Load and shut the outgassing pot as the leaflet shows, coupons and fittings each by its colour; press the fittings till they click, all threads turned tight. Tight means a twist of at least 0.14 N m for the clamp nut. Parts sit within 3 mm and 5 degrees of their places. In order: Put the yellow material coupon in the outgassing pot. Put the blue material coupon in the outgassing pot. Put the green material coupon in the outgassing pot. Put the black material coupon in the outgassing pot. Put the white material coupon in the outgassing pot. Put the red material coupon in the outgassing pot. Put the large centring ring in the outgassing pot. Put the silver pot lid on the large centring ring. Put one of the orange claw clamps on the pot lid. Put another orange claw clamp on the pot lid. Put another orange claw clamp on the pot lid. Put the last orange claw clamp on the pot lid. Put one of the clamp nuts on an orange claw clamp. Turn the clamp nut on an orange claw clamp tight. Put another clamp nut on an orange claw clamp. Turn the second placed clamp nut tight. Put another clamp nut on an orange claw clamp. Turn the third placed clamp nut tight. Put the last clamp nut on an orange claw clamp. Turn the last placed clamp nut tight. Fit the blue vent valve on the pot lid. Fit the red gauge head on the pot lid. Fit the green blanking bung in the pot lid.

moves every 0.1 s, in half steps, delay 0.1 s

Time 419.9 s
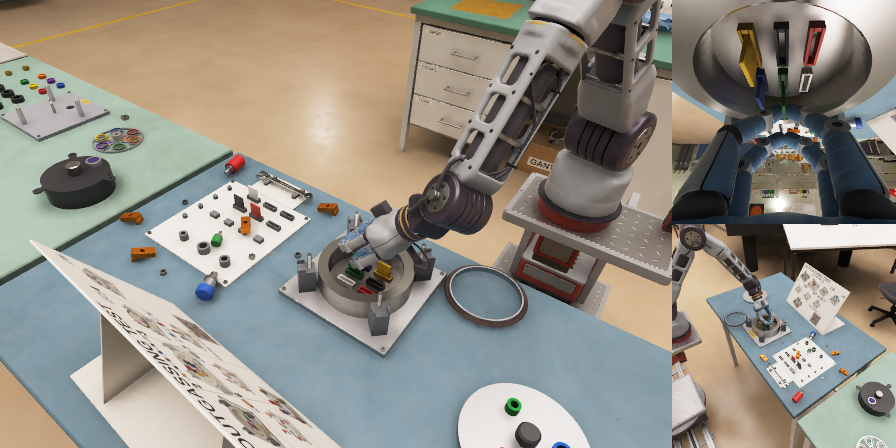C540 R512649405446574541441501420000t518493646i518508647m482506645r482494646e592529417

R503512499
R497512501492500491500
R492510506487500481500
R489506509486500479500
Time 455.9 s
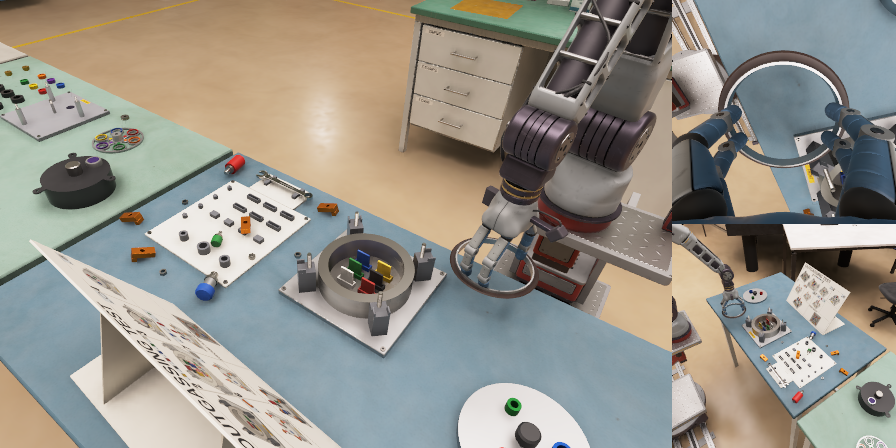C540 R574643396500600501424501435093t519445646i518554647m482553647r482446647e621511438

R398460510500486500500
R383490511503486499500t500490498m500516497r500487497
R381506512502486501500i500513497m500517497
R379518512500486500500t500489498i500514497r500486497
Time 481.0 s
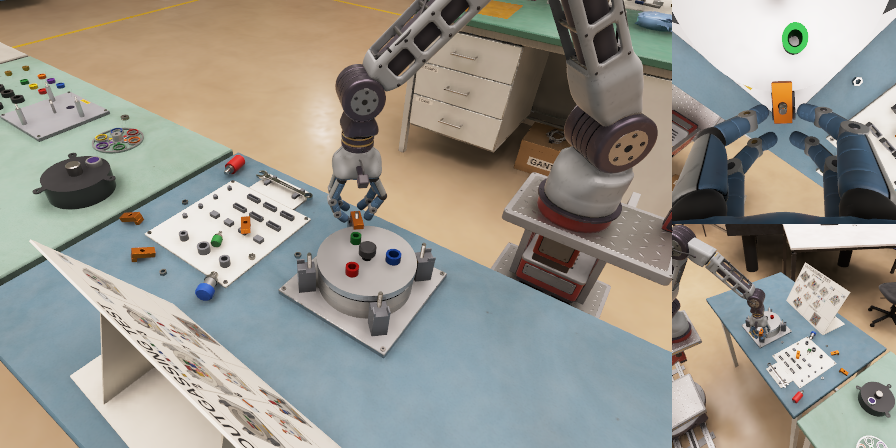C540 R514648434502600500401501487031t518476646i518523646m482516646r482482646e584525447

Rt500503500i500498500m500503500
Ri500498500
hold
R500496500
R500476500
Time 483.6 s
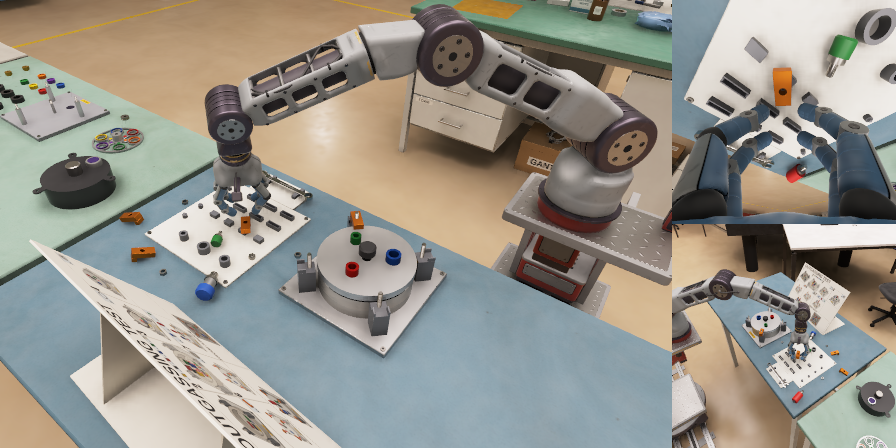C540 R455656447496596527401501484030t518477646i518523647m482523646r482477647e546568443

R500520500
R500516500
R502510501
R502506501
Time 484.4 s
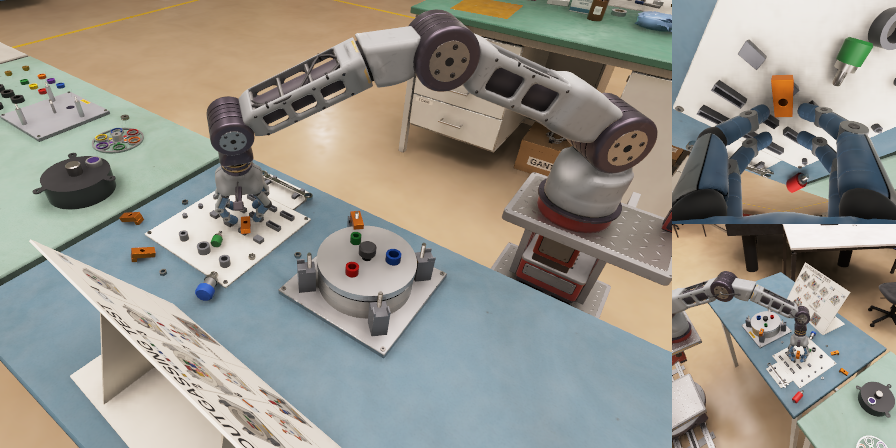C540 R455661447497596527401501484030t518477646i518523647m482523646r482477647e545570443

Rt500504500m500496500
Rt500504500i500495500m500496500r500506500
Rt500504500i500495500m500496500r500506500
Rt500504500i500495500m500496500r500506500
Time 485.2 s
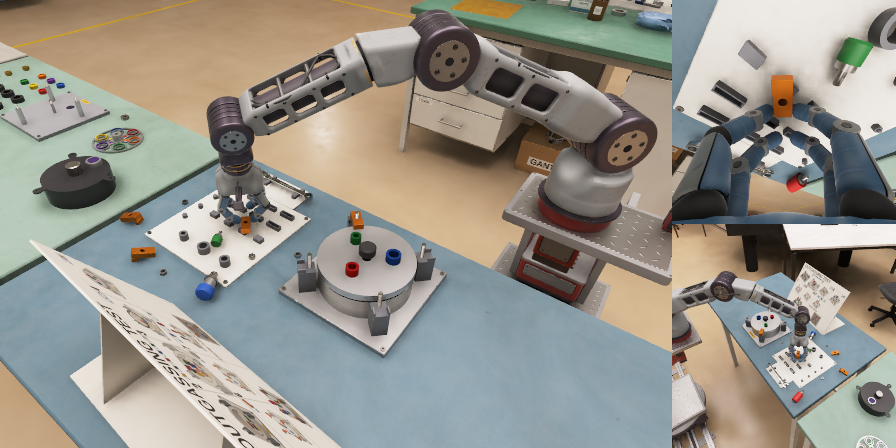C540 R455661447497596527401501484019t518482647i518517647m482514646r482491647e545570443

Rm500495500
Rm500494500r500502500
Rm500495500
Rm500494500
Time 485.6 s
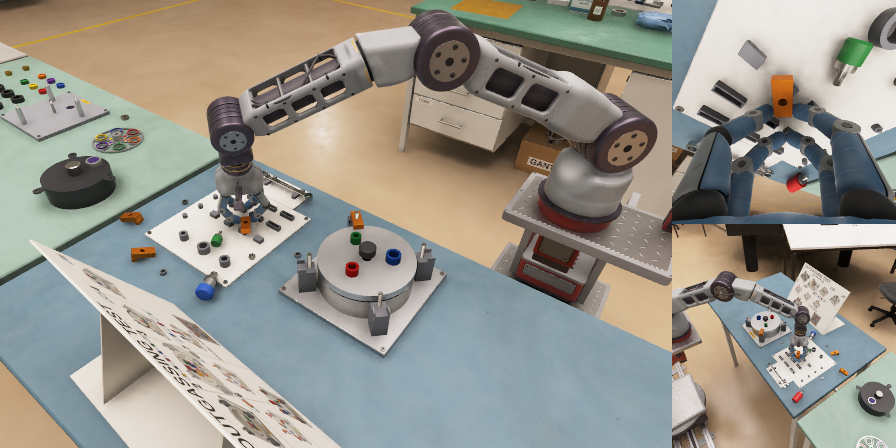C540 R455661447497596527401501484019t518482647i518517647m482509647r482495647e545570443

Rt500507497i500490496m500491495r500510495
Rt500513495i500481492m500483490r500519490
Rt500517492i500475488m500477485r500525484
Rt500516493i500476489m500477487r500524486
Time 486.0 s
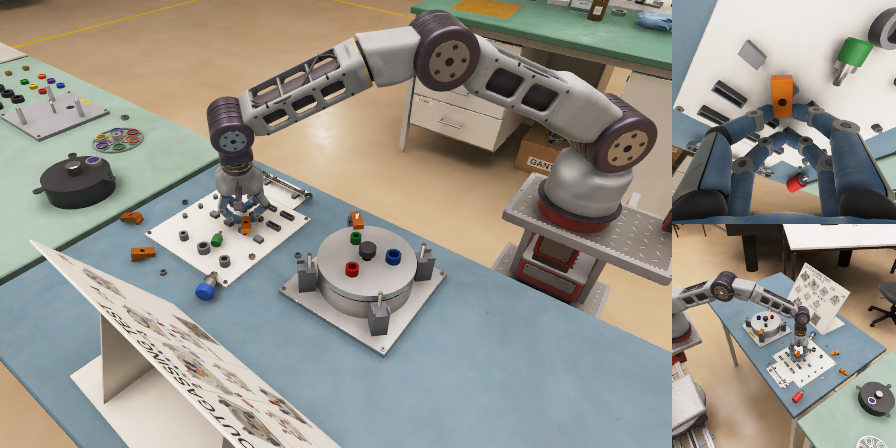C540 R455661447497596527401501485015t518484646i518515646m482507646r482496646e545570443

hold
hold
R503480497500496500500
R508460488500490500500
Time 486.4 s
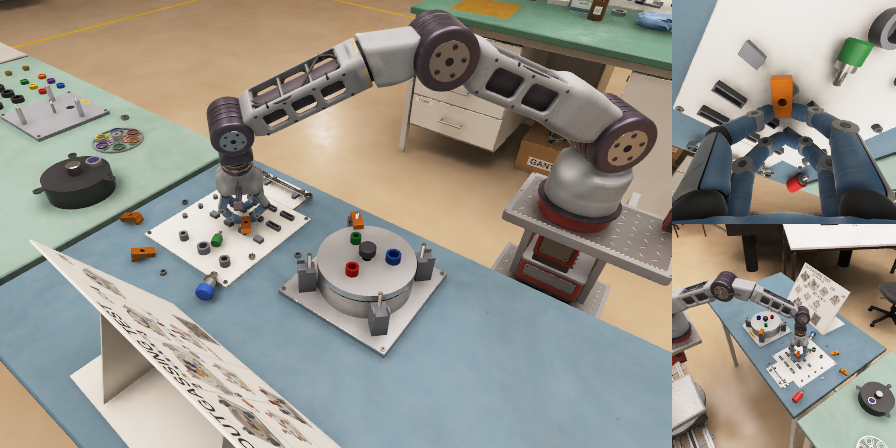C540 R455661447497596527401501484014t518484646i518514646m482506646r482496646e545570443

R520448464500470500500
R533452441500450500500
R545452424498432499500
R551458413498420499500
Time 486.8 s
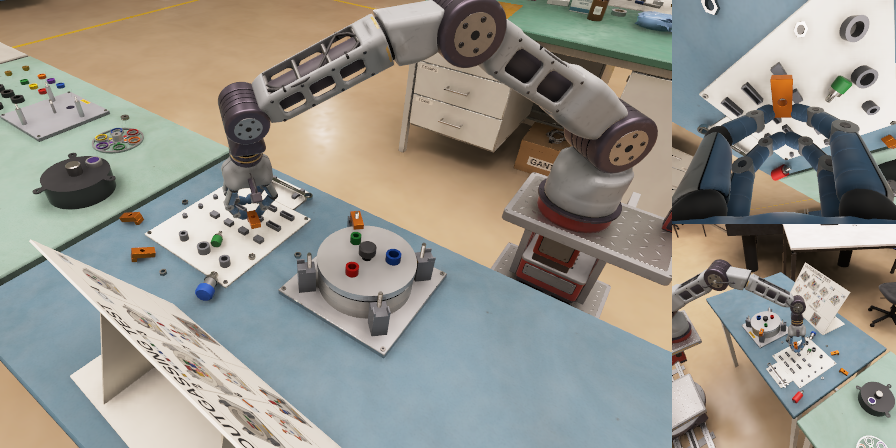C540 R460650437489596525410501457014t518484646i518514646m482506646r482496646e552559440

R553460408498410499500
R553460408499406497500
R554458408499406497500
R557460407499412497500
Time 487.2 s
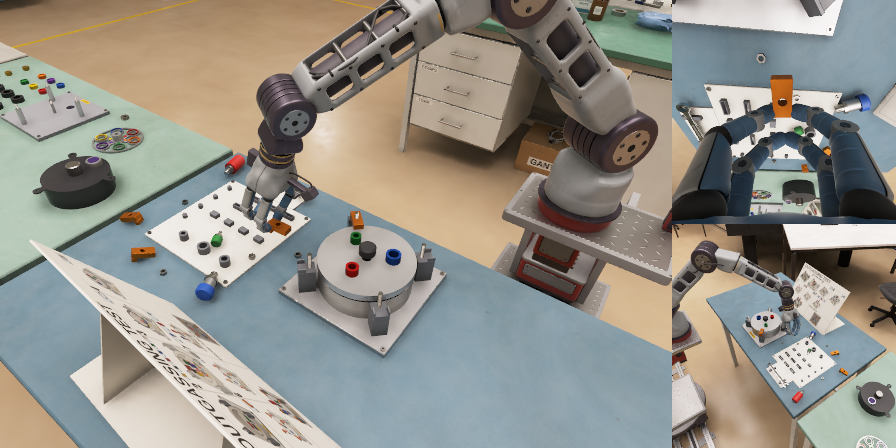C540 R471641417477597512457501410014t518484646i518514646m482506646r482496646e566542435

R556464411499424497500
R551476420499438497500
R537500445499458497500
R520522471501478498500
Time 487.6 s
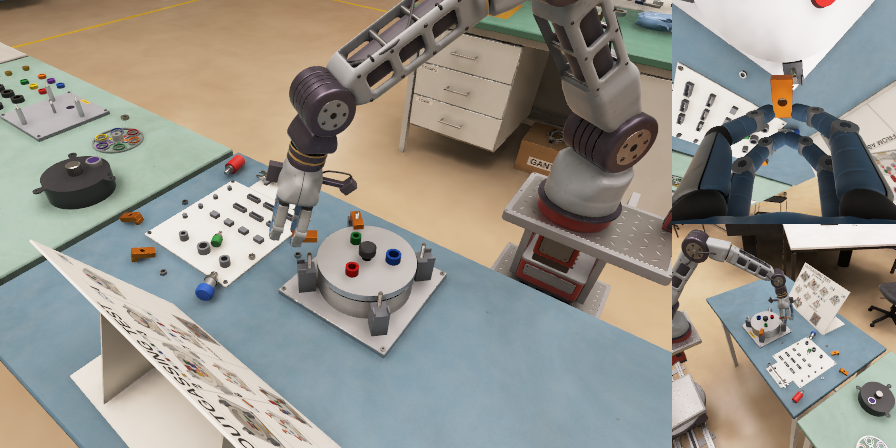C540 R483635398475597499508501400014t518484646i518514646m482506646r482496646e577534431

R508522488500492500500
R503508497498498499500
hold
R500500500
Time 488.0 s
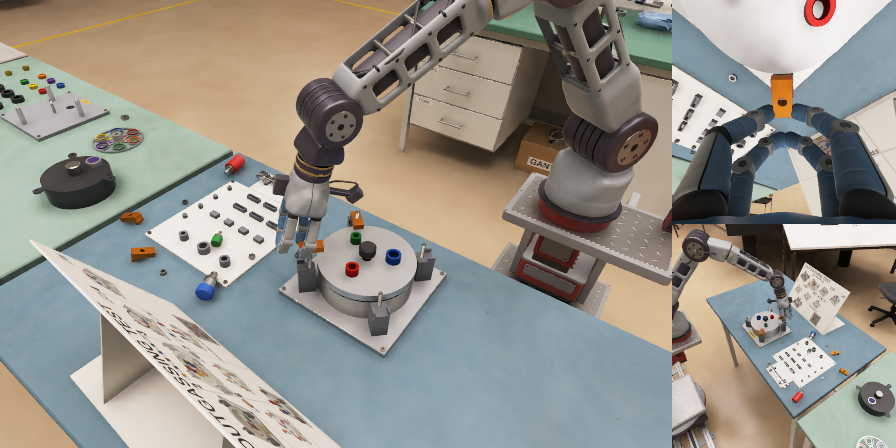C540 R485638396476597497515500401014t518484646i518514646m482506646r482496646e577534430

hold
hold
R498508499
R498514499501498498500
R498516499
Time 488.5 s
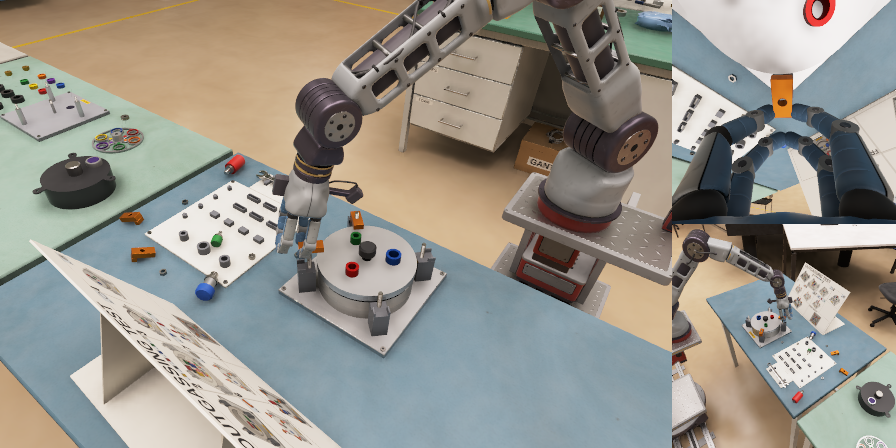C540 R485639396476597497514500401014t518484646i518514646m482506646r482496646e577534430

R500512500
R500516500
R500518500
R500518500
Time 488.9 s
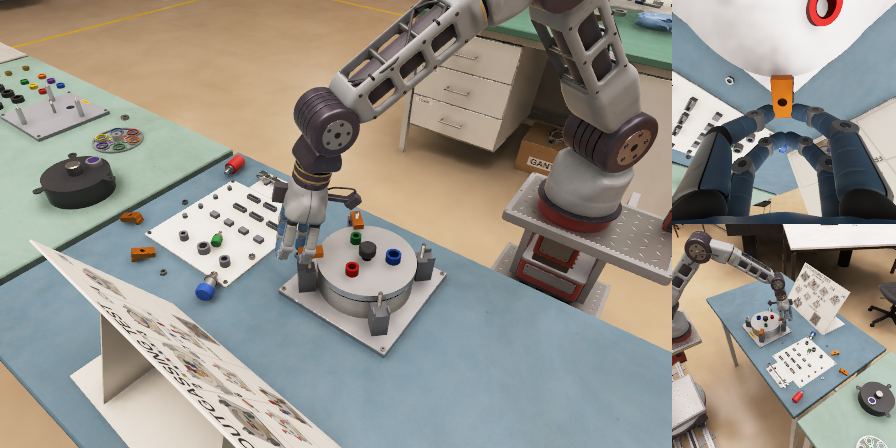C540 R485642396477597497515500401014t518484646i518514646m482506646r482496646e575535429

R500518500
R500514500
R500510500
hold
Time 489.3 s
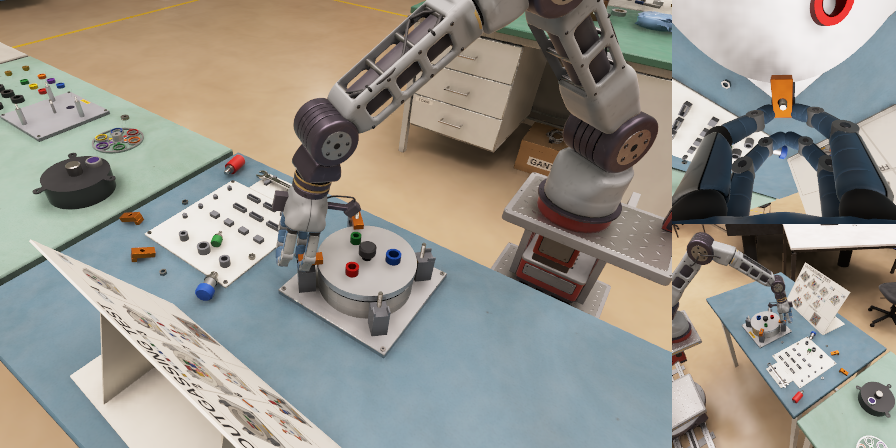C540 R485646396477597497515500401014t518484646i518514646m482506646r482496646e574537429

hold
hold
Rt500512495i500482492m500483491r500518490
Rt500504498i500494498m500494497r500506497
Rt500499500i500501500m500501500r500499500
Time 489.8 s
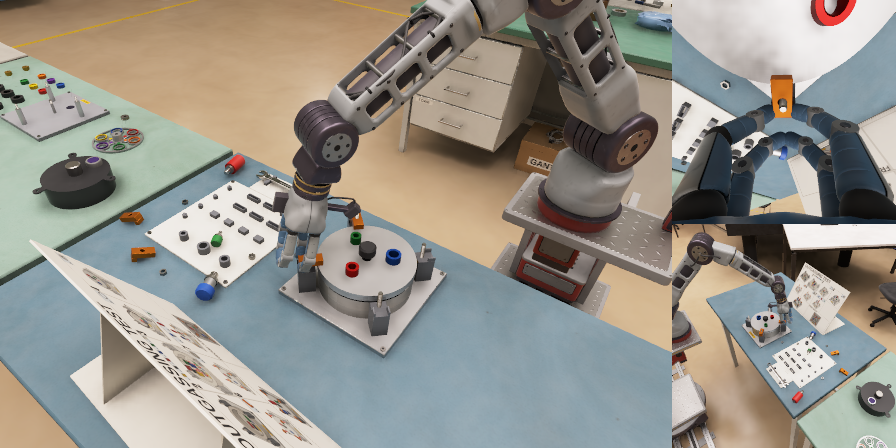C540 R485647396477597497515500401014t518484646i518514646m482506646r482496646e574537429

hold
Ri500501500
Rt500499500m500500499r500500499
Rt500497500i500502500m500502500r500498500
Rt500493500i500506500m500507500r500493500
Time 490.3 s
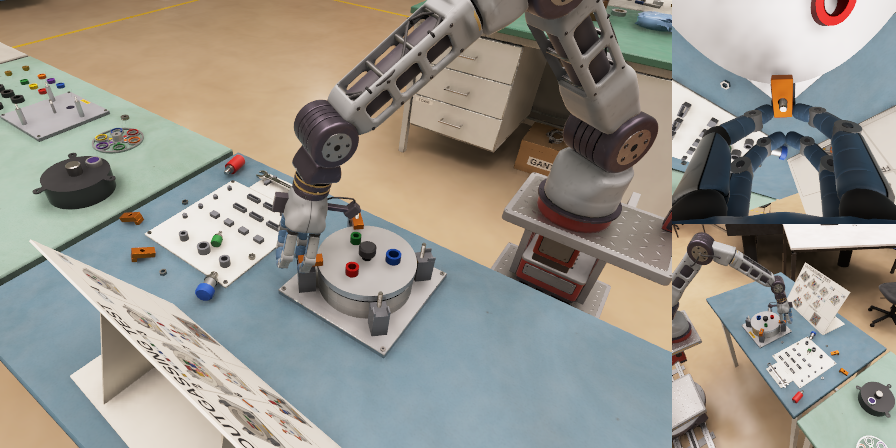C540 R485647396477597497515500401019t518482646i518517646m482509646r482494646e574537429

Ri500506500m500511500r500489500
Rt500497500i500504500m500510500r500487500
Rt500501500i500500501
Rt500502501
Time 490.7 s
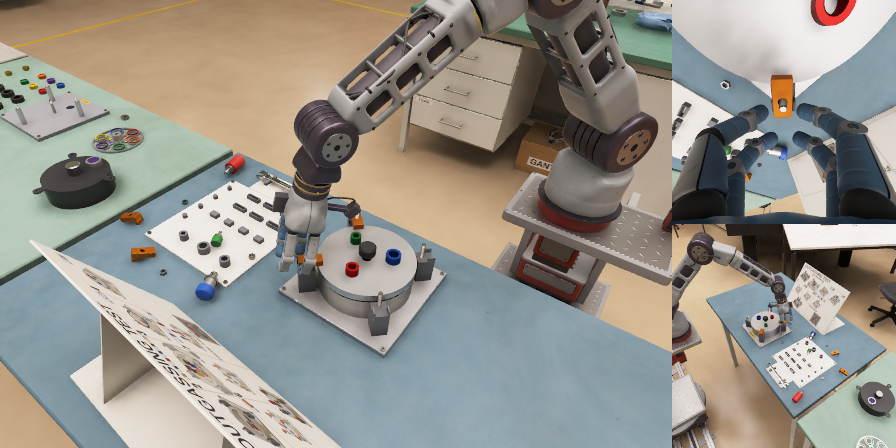C540 R485647396477597497515500401030t518476646i518522646m482519646r482483646e574537429

Rt500503500i500499500
Rt500502500
hold
R500498500
R500480500
R500460500
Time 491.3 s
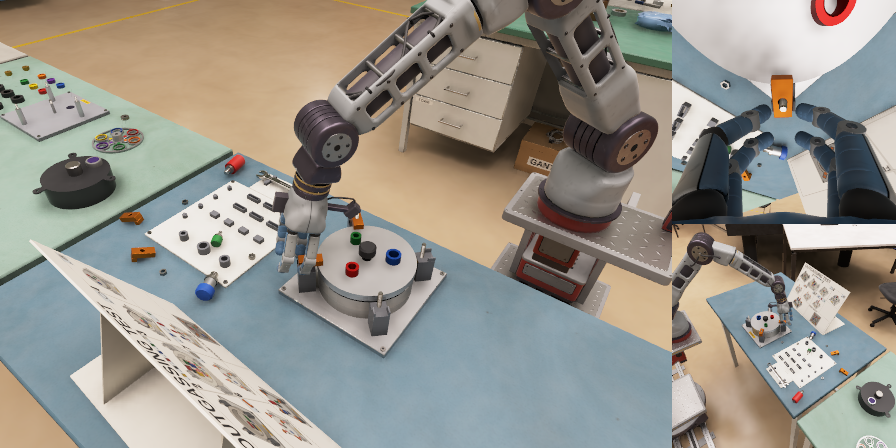C540 R485647396477597497515500401026t518479646i518521647m482521646r482479646e574537429

R500452500
R503458499
R500472500
R500490500502500501500
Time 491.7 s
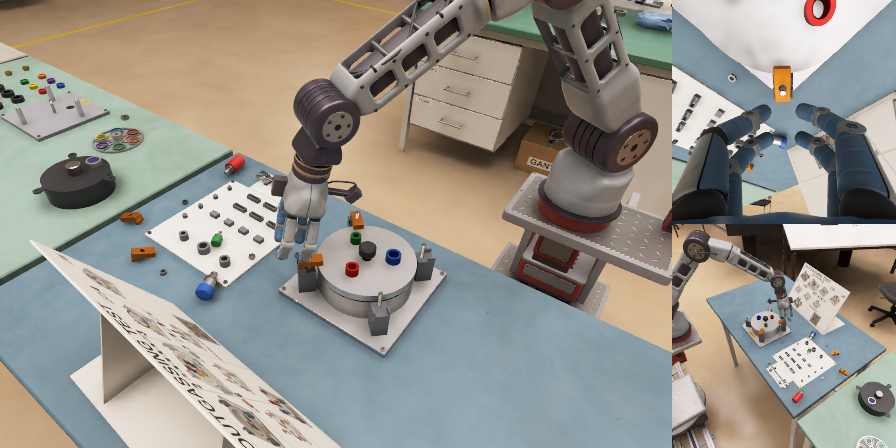C540 R485638396477597497515500401026t518479646i518521647m482521646r482479646e577534430

hold
hold
hold
B500495500
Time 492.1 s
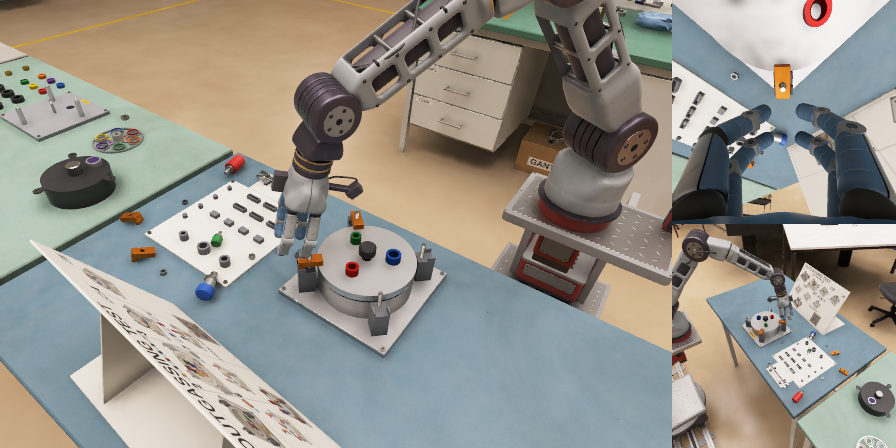C540 R485636396477597498515501401026t518479646i518521647m482521646r482479646e577534430

B500487500
B500477500
B500467500
B500459500
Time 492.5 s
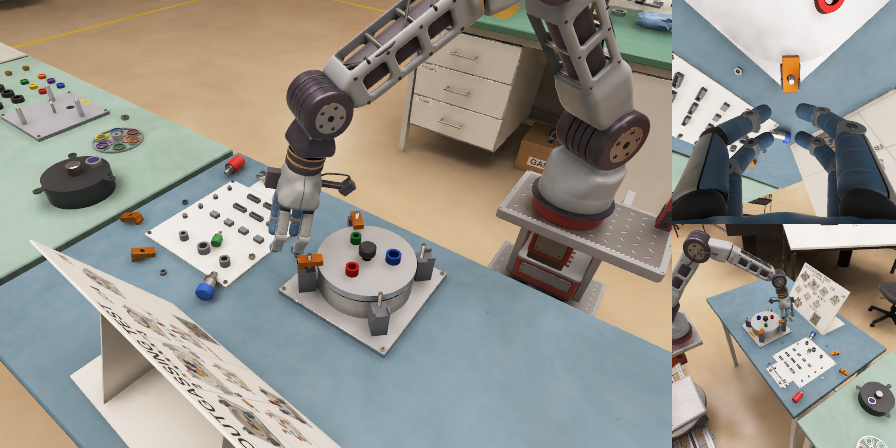C540 R481636399477597498515501401026t518479646i518521647m482521646r482479646e573534433

B501452500
B501446500
B500440500
B500436499
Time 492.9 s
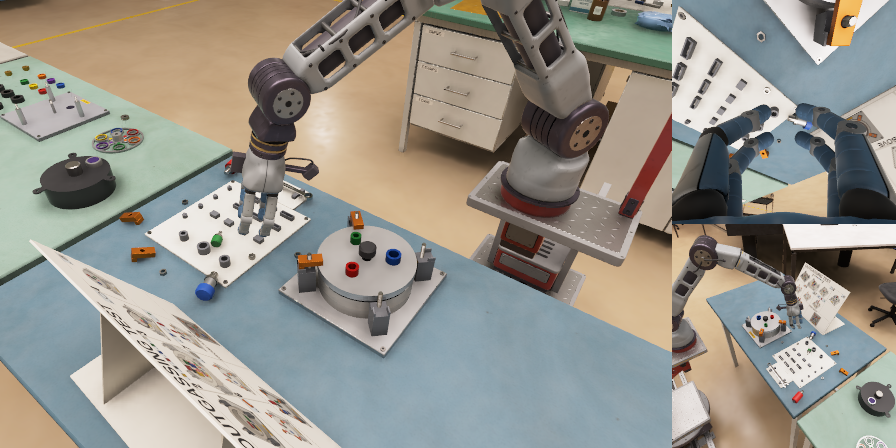C540 R464636411477597498515501401026t518479646i518521647m482521646r482479646e557534445

B500433499
B500431500
B501431500
B501433500
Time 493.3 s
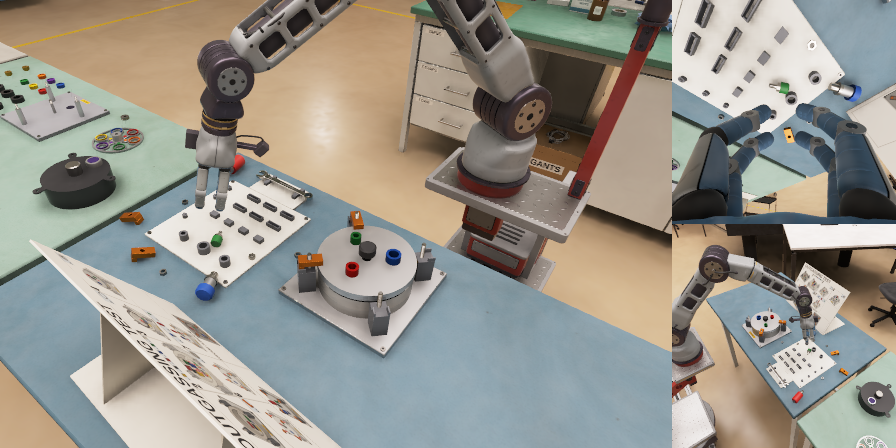C540 R441636429477597498515501401026t518479646i518521647m482521646r482479646e534534463

B500436500
B500439500
B501444500
B501450500
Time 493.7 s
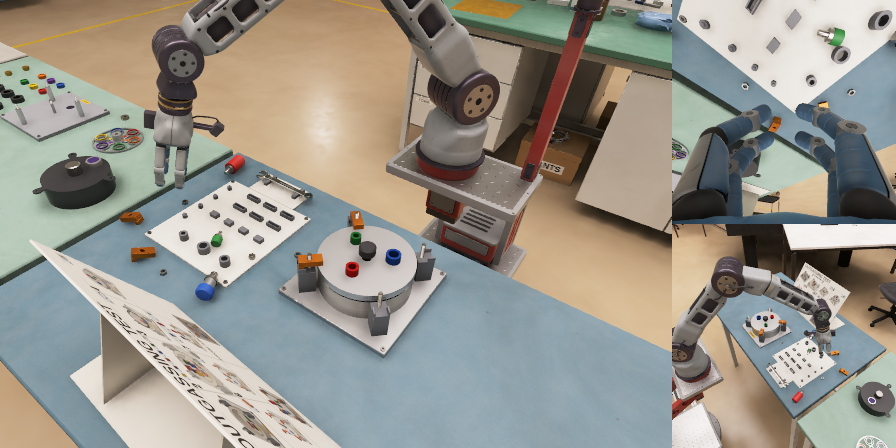C540 R418636446477597498515501401026t518479646i518521647m482521646r482479646e511534480

B500458500
B500466500
B500475500
B500484500
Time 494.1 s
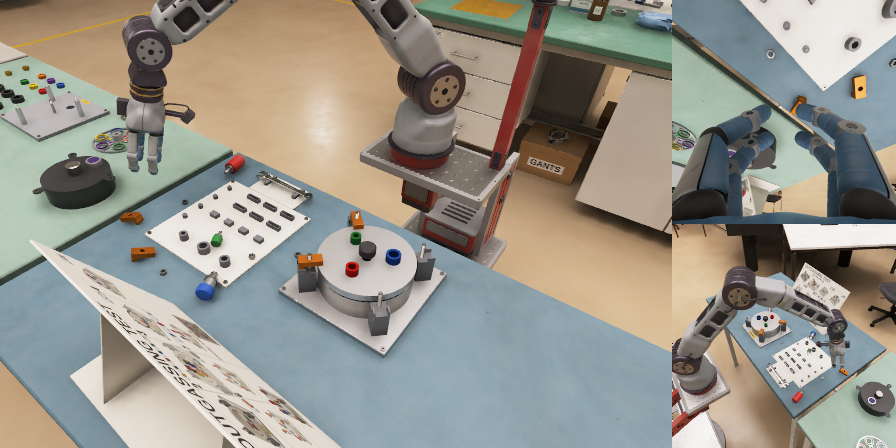C540 R403636457477597498515501401026t518479646i518521647m482521646r482479646e495534491

B500493500
hold
hold
hold
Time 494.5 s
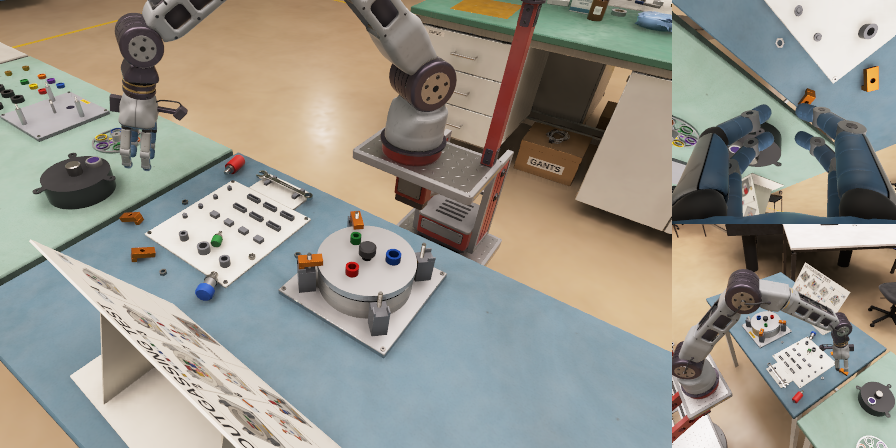C540 R399636460477597498515501401026t518479646i518521647m482521646r482479646e492534494

hold
R500490481500498500500t500498500i500502500m500502500r500498500
R501486458500494500500
R502508429499490502500
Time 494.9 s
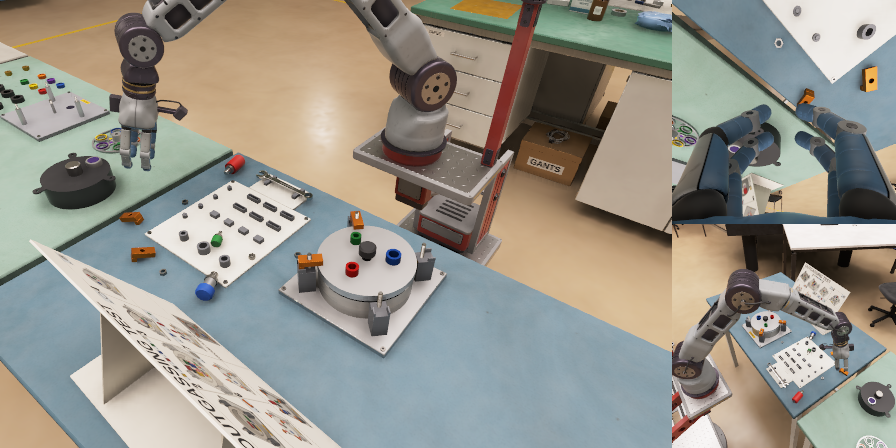C540 R399635458477597497516501401027t518478646i518521647m482521646r482479646e492534493

R499534403499484504500
R500550387499480504500
R502554383499478504500
R502556387497478503500
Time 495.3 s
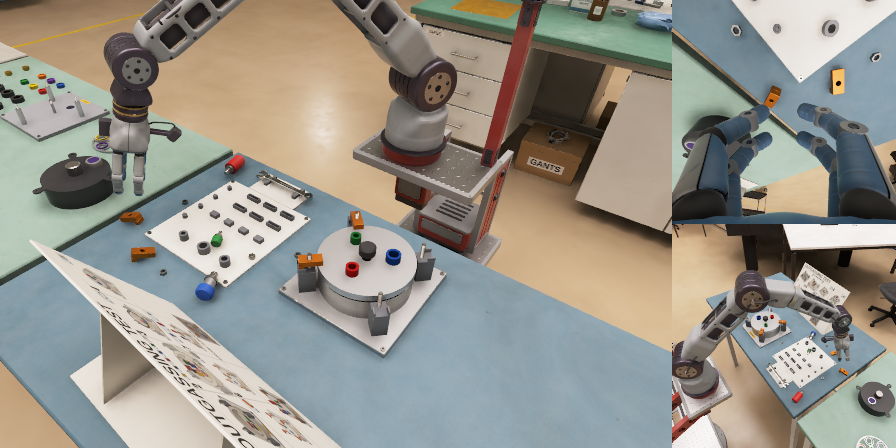C540 R400641439476597495526501404030t518477646i518523647m482522646r482477646e489540484

R503558400497480503500
R501556431497486501500
R501552465
R499530489499498502500
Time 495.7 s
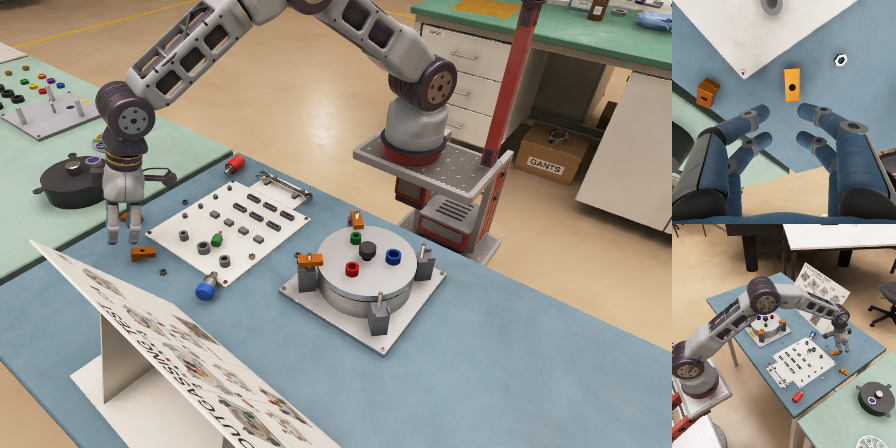C540 R400653418475596490540501408030t518477646i518523647m482522646r482477646e485551472

R501510496
hold
hold
R502510501
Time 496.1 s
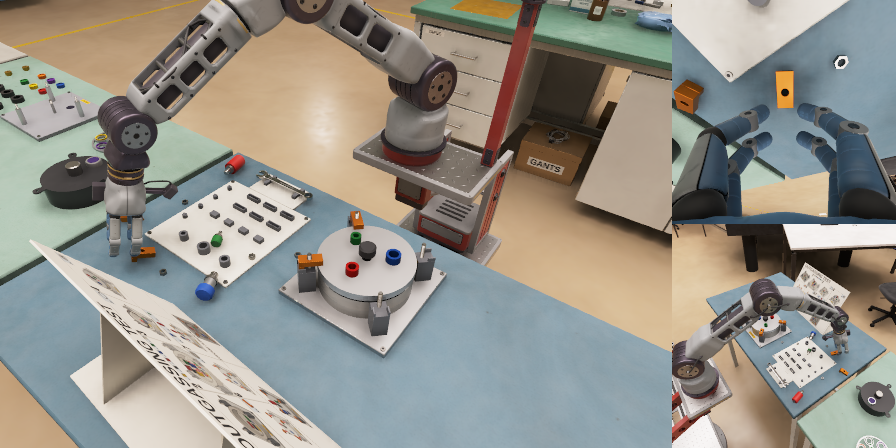C540 R400657416475596490540501409030t518477646i518523647m482522646r482477646e485553470

R506520500
R504524499
R500520500
R500516500
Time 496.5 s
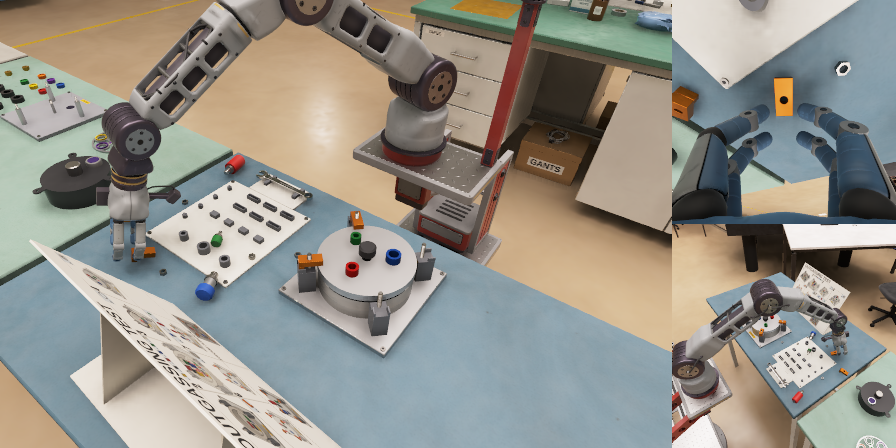C540 R401661416475596490541501409030t518477646i518523647m482522646r482477646e484554470

R500510500
hold
R500502500
Rt500501500i500498500m500499500r500501500
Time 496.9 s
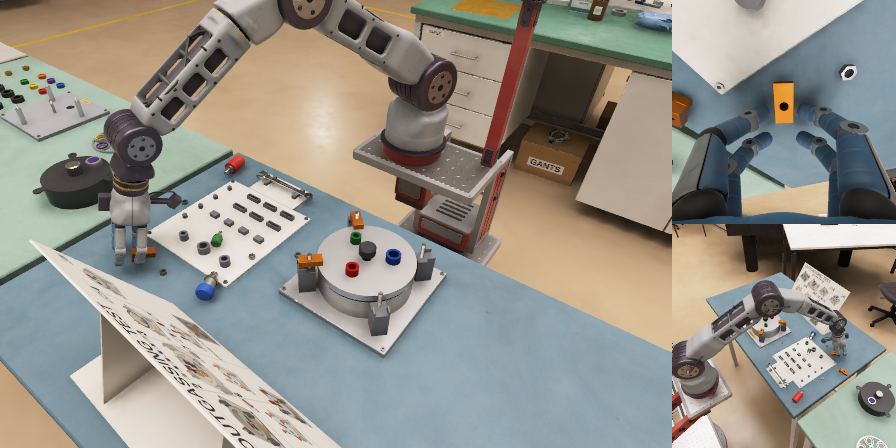C540 R401663416475596490541501409030t518477646i518523647m482522646r482477646e483555469

Rt500504500i500495500m500496500r500504500
hold
Rt500504500i500495500m500496500r500504500
Rt500504500i500495500m500496500r500504500
Rt500504500i500495500m500496500r500504500
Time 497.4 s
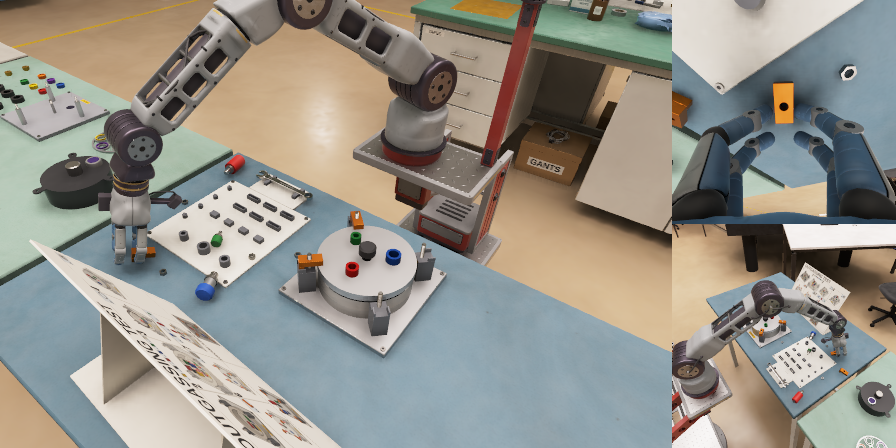C540 R401663416475596490540501409021t518481646i518518647m482519646r482481646e483555469

Rt500504500i500495500m500496500r500504500
Rt500499500i500500499m500496500r500504500
Ri500500499m500496500r500504500
Rm500496500r500504500
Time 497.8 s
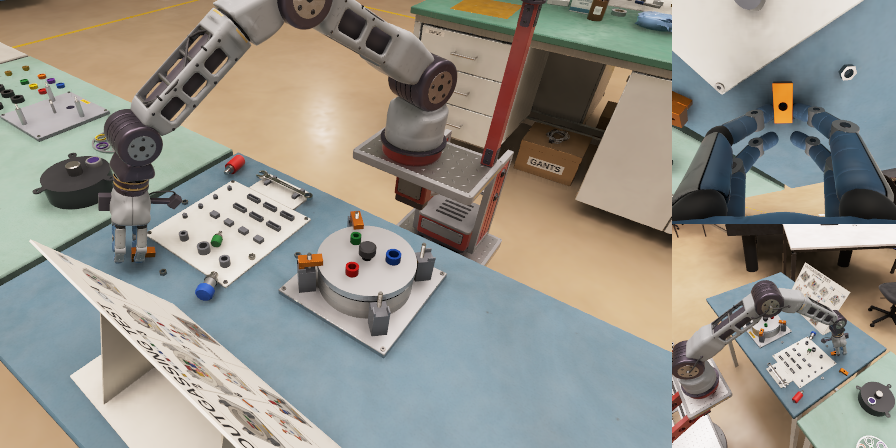C540 R401663416475596490540501409017t518483647i518516647m482514646r482486646e483555469

Rm500496500r500504500
Rm500496500r500504500
Rm500496500r500504500
Rm500496500r500504500
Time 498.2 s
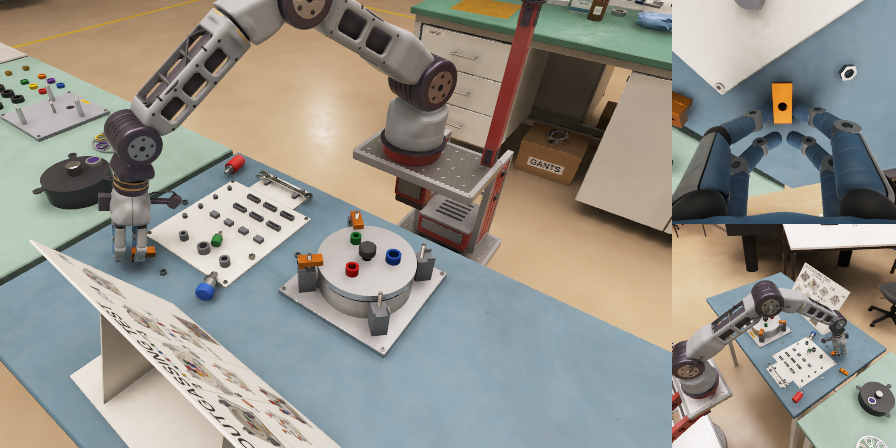C540 R401663416475596490540501409019t518482647i518517647m482510646r482490646e483555469

Rm500496500r500504500
Rt500504499i500495498m500496498r500504498
Rt500511496i500485494m500487493r500513493
Rt500517494i500477490m500479488r500521488
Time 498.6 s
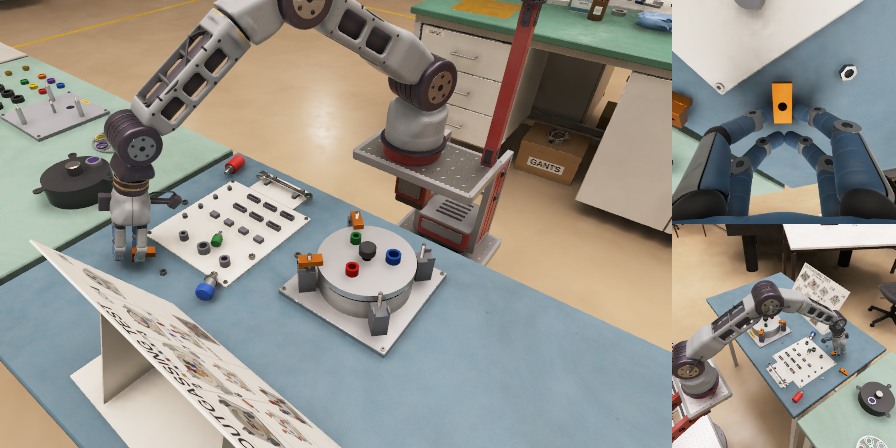C540 R401663416475596490540501409018t518482646i518516646m482507647r482493647e483555469

Rt500517493i500476489m500478487r500522487
hold
hold
R507478498500498500500m500479488
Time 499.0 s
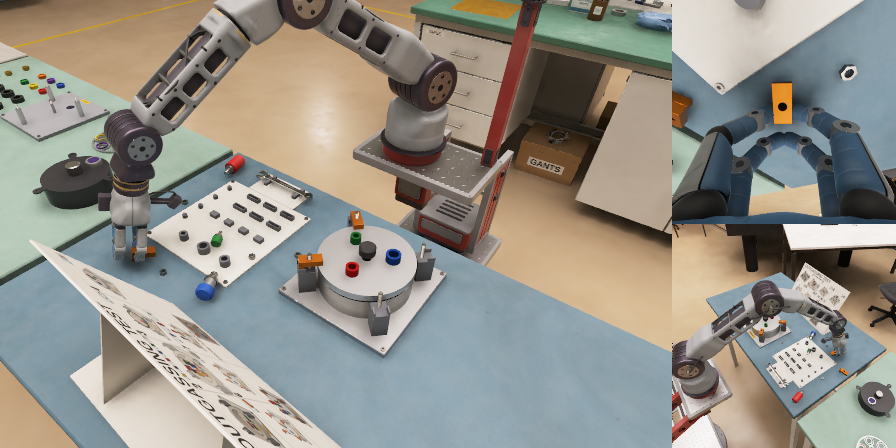C540 R401663416475596490540501409014t518484646i518514646m482505645r482495645e483555469

R519458493500496500500
R548452480501488498500
R578464466501480496500
R599466458502474494500
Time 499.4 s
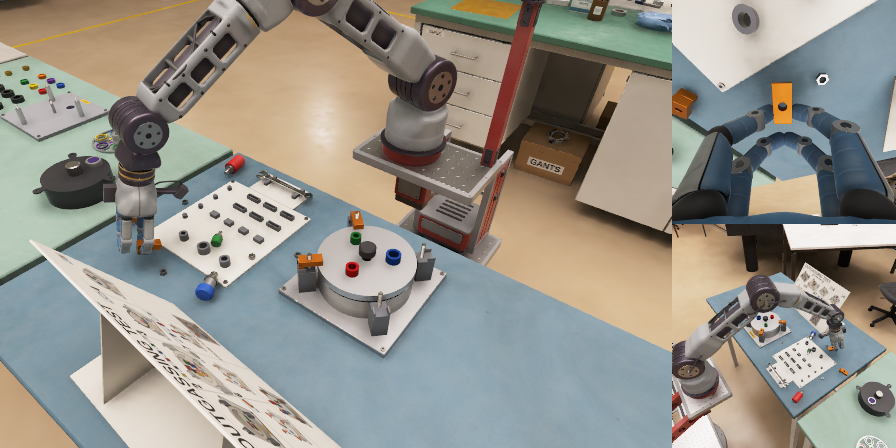C540 R409656413476596488546501411014t518484646i518514646m482505645r482495645e488550470

R606470456504470493500
R609472455504468493500
R609474453504466493500
R609474453506464494500
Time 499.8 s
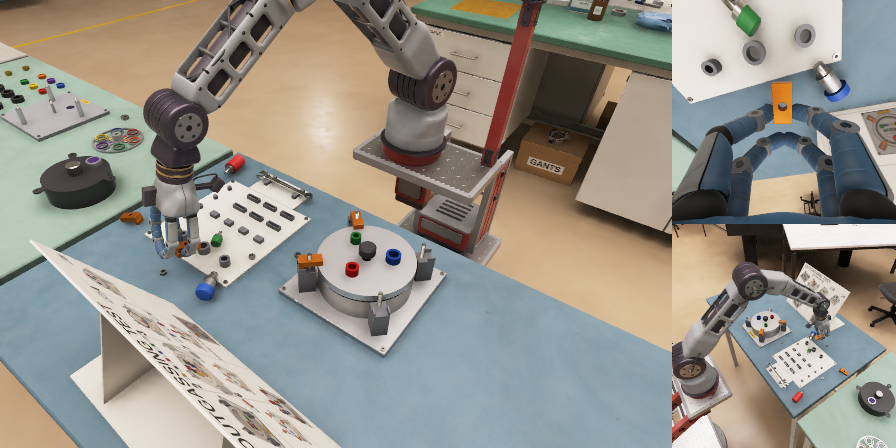C540 R432649403483598486565501424014t518484646i518514646m482505645r482495645e500540468

R609474453506462494500
R611474454506460494500
R609472453508460494500
R611472454508458494500
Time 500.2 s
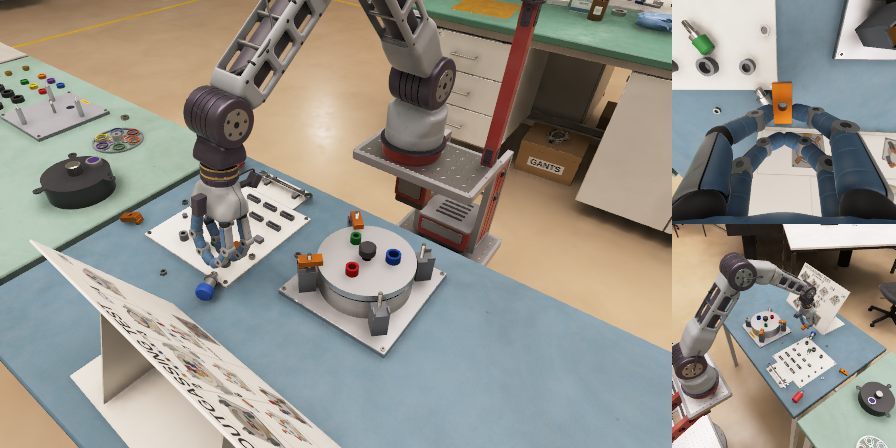C540 R457643394491599487584501446014t518484646i518514646m482505645r482495645e511534466

R611474454508458494500
R613474454509460497500
R611474454509462497500
R613472456508464496500
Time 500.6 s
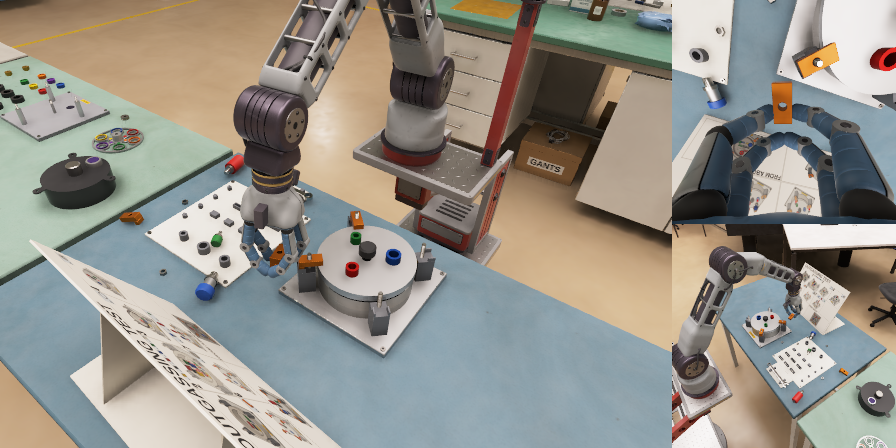C540 R481637384496600492597502475014t518484646i518514646m482505645r482495645e522532462

R612474458508466496500
R613474456507468498500
R611480456506470500500
R605500460506474500500
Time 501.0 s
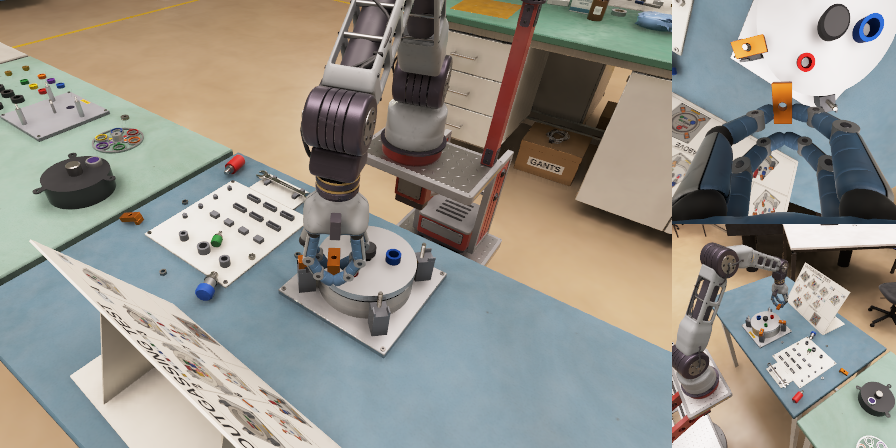C540 R506632375499600497600501500014t518484646i518514646m482505645r482495645e533531458

R593522467504478499500
R560540477503484499500
R526544490
R505532497501498498500
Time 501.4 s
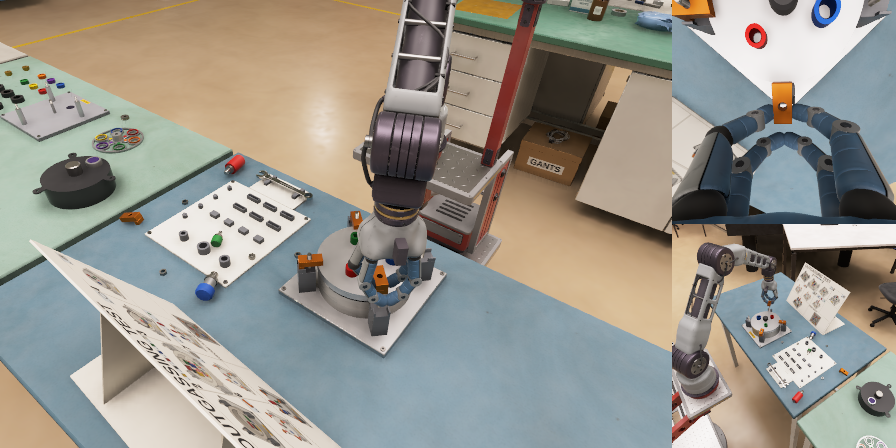C540 R523637369499600500599501514014t518484646i518514646m482505645r482495645e541534452

hold
R500500500500500500500
R500500500
R500500500
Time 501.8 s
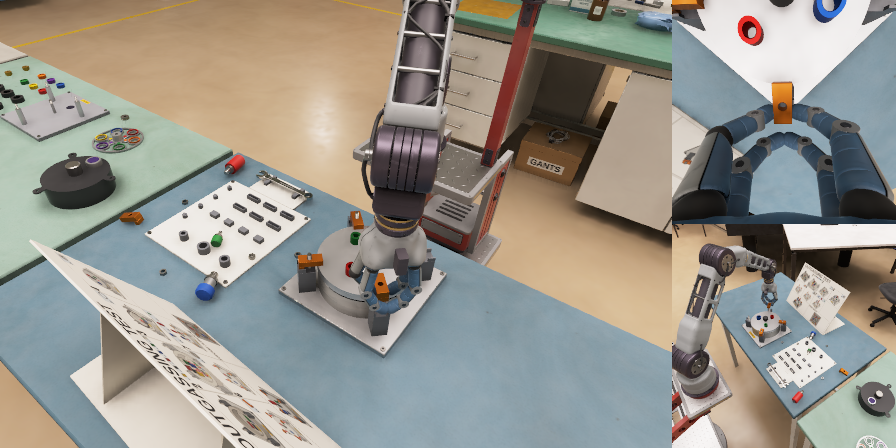C540 R523640368499600500599501515014t518484646i518514646m482505645r482495645e541535451

R502508501
R502516501502500501500
R502518501
R500516500
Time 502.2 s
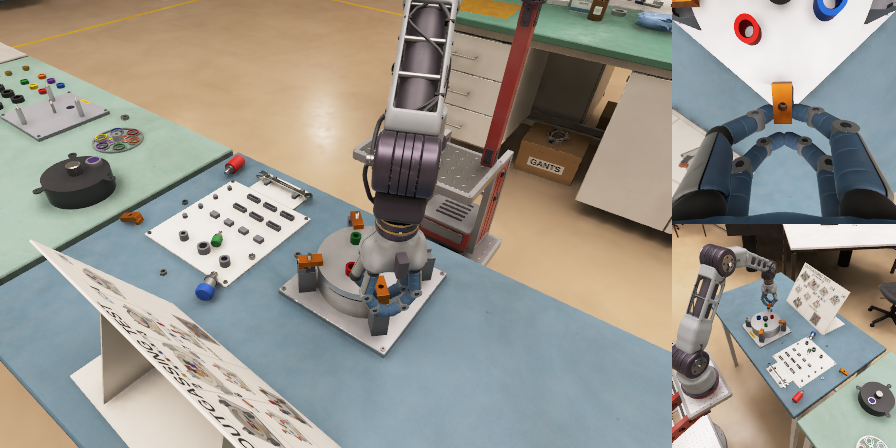C540 R523642369499600501599501515014t518484646i518514646m482505645r482495645e541536450

R500514500
R500516500
R500518500
R500518500
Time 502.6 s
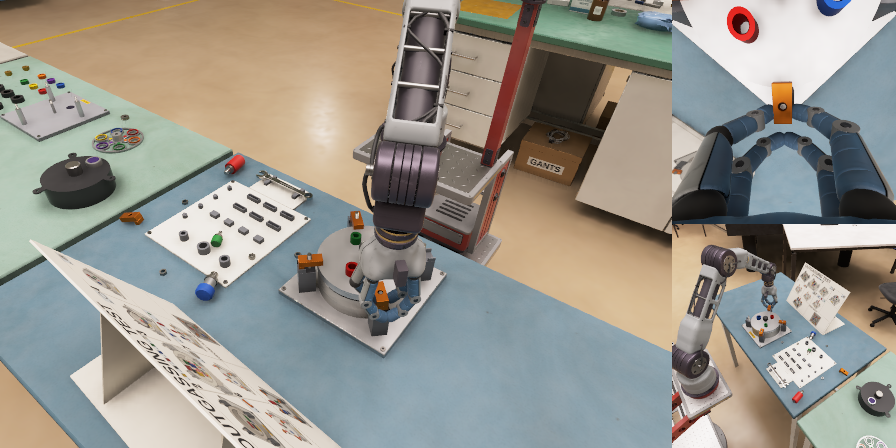C540 R523646369499600501599501515014t518484646i518514646m482505645r482495645e541537449

R500514500
R500510500
R500506500
hold
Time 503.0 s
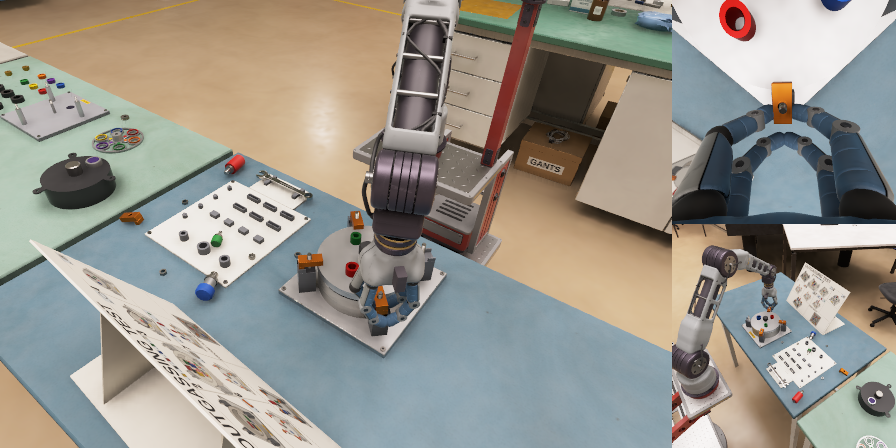C540 R523648369499600501599501515014t518484646i518514645m482505645r482495645e541538448

Ri500478490
hold
R500500500
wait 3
Rt500514493i500481492m500482490r500518490
Rt500506498i500492498m500492497r500508497
Rt500499500i500500501m500501500r500499500
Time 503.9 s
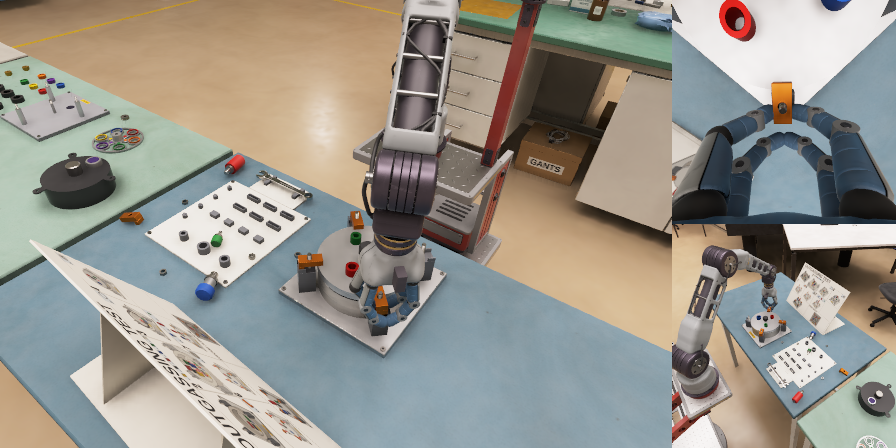C540 R523648369499600501599501515014t518484646i518514645m482505645r482495645e541538448

Ri500501500m500501500r500499500
Rm500502500r500498500
Rt500500499i500501499
Rt500498500i500502500m500502500r500498500
